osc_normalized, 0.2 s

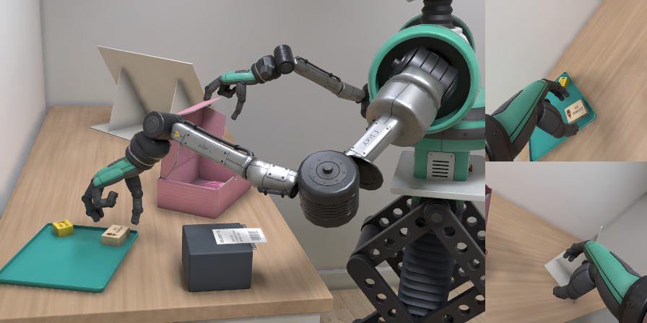R 566 -190 1012, 33 2 -94, 94 8 34, 66, tips 15 6 125, 24 87 126, 6 87 125, -10 40 66, -21 39 60. L 564 381 917, -1 1 -100, -99 -12 1, 61, tips 15 -9 124, 24 -85 125, 6 -85 126, -10 -40 66, -21 -39 60. Base. Camera -6 1339 1403, 30 -90 -31, -94 -33 5

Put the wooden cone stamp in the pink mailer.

[0.000, 0.000, 0.000, 0.000, 0.000, 0.000, -0.36, 0.000, 0.000, 0.000, 0.000, 0.000, 0.000, 0.000, 0.000, 0.000, 0.000, 0.000, 0.000, 0.000, 0.000, 0.000, -0.004, 0.004, -0.121, 0.000, 0.000, 0.000, -0.27, 0.000, 0.000, 0.000, 0.000, 0.000, 0.000, 0.000, 0.000, 0.000, 0.000, 0.000, 0.000, 0.000, 0.000, 0.000, 0.000, 0.000, 0.000]
